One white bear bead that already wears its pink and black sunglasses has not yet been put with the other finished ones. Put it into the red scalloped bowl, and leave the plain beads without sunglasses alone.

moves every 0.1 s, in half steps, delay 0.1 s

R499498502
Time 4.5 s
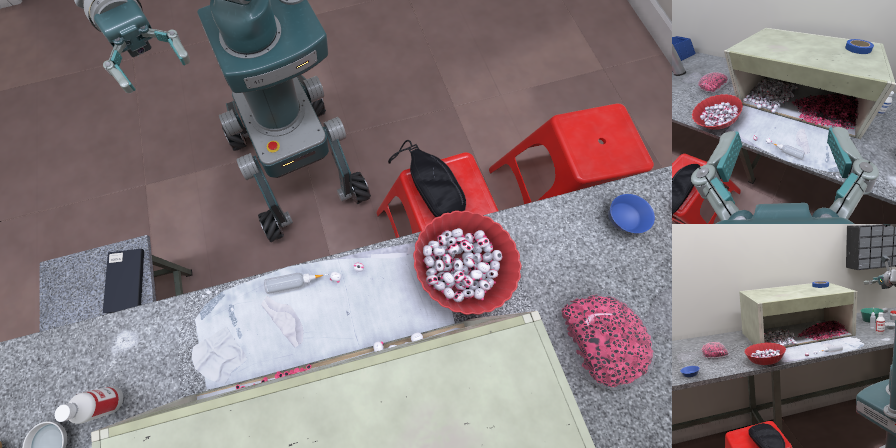C572 R439591333556520420419493442070

R507510495502498501500
R520532485505494504500
R533556473506490505500
R545572465508486509500
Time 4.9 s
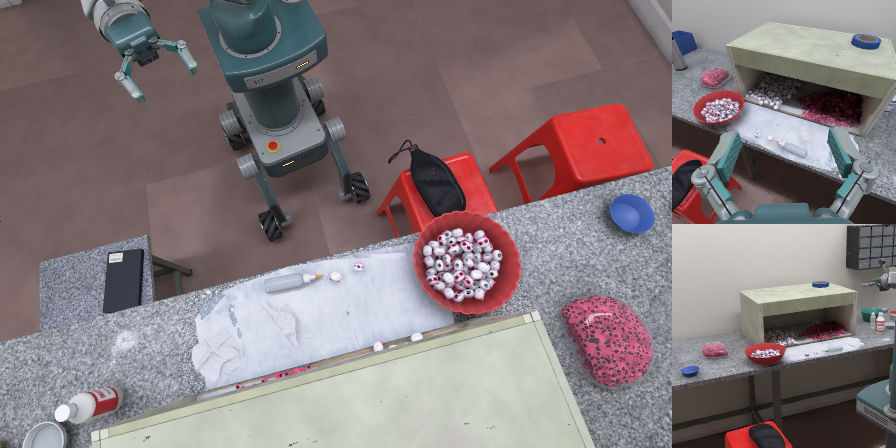C572 R443595331558523422421492439070

R550580461510486510500
R550582461511486509500
R550582461511486509500
R550582461508484509500
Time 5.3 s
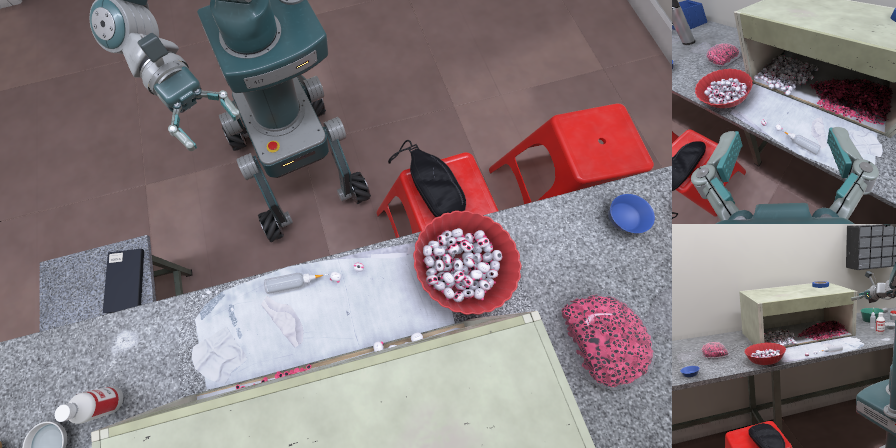C572 R453613322564533430429492431070

R551582464508484509500
R552584462511486509500
R552582462511486509500
R550582461510486510500
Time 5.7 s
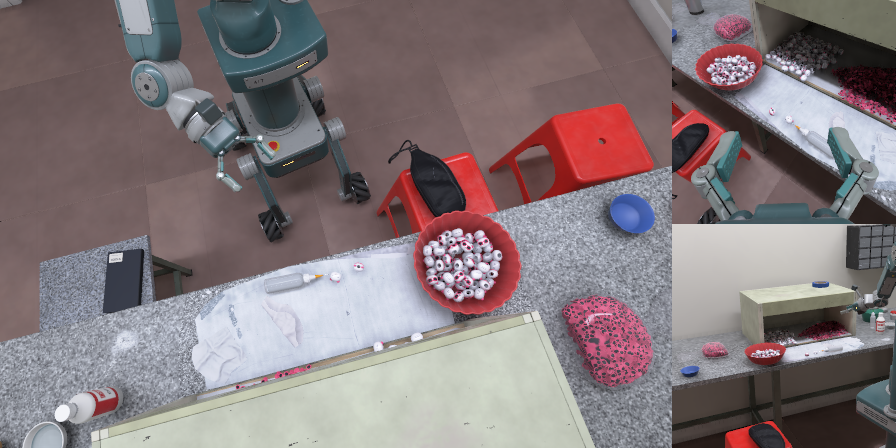C572 R465632313569542441437493422070

R549582463510486510500
R549580463511486509500
R549582463511484509500
R551580464508484509500
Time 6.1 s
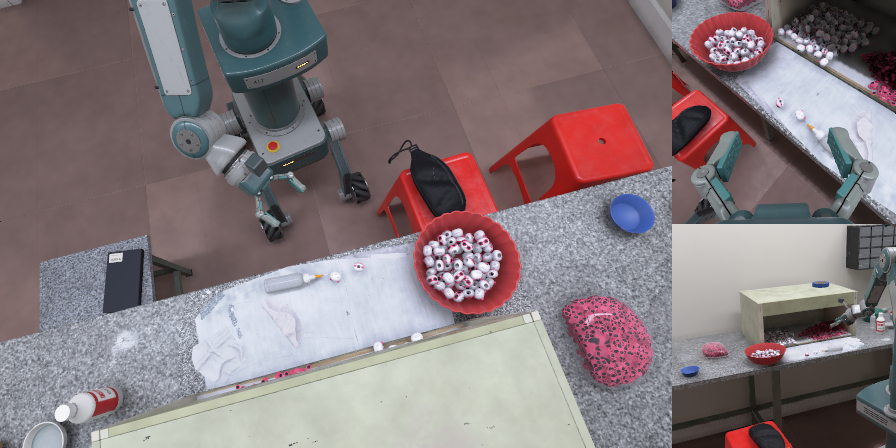C572 R476650305571551452447495415070

R551580464508486509500
R550582461510486510500
R549578463508486509500
R546574466509488508500
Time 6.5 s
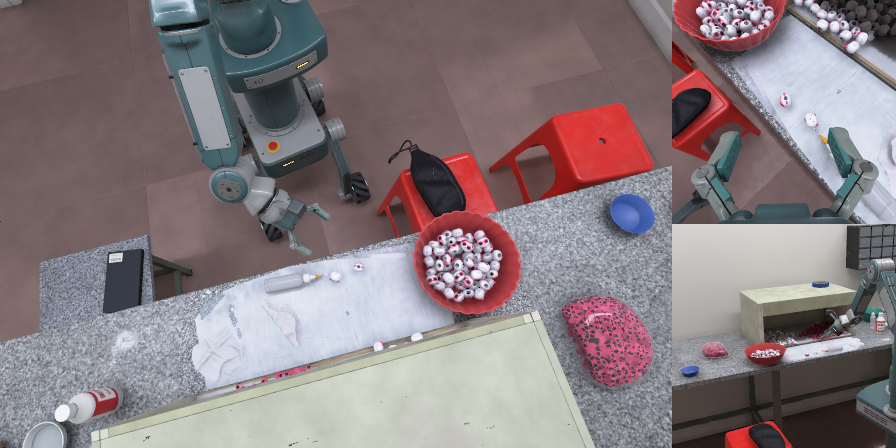C572 R487669296572559464458497409070

R537562471508490506500
R529548477505492507500
R516524487502494504500
R505506497
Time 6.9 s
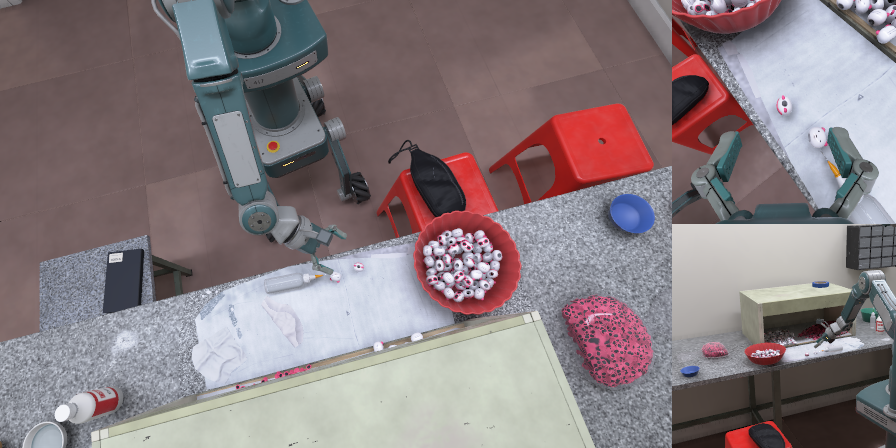C572 R495682290571565473465500406070

hold
hold
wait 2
R499494502
R497494503
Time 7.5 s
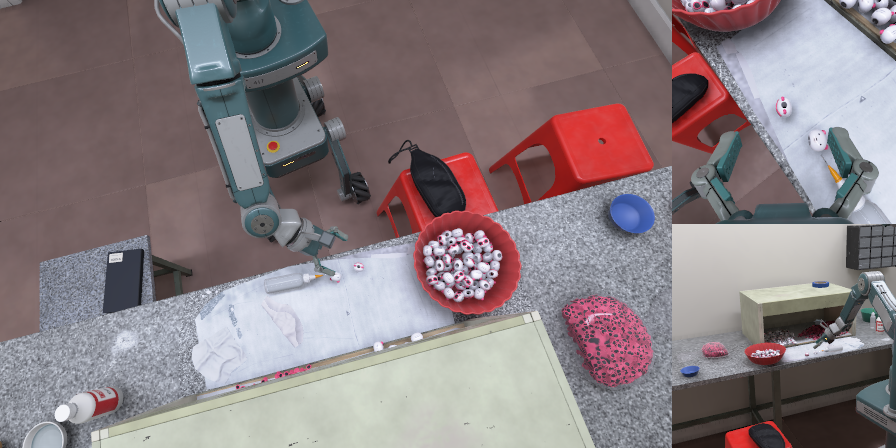C572 R496682290571565473465500406070

hold
R499496502
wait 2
R517516496500500500484
R532536490501502498469
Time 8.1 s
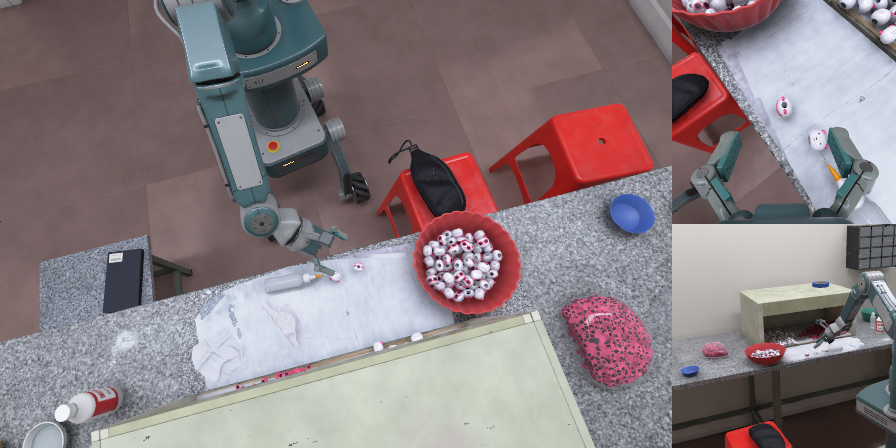C572 R495682290571565473465500406070

R536546488
R533540488500500500481
R528534492
R518526494
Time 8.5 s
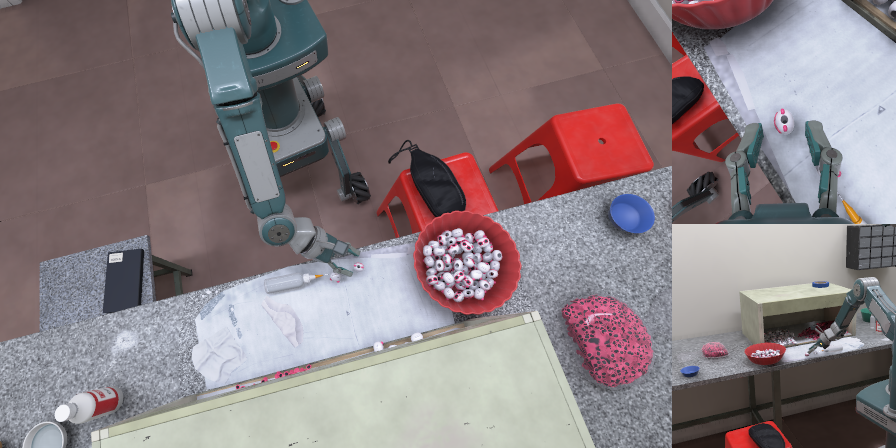C572 R503691287571565474465501406038

R507514498
hold
R499496502
R499496502500502500475
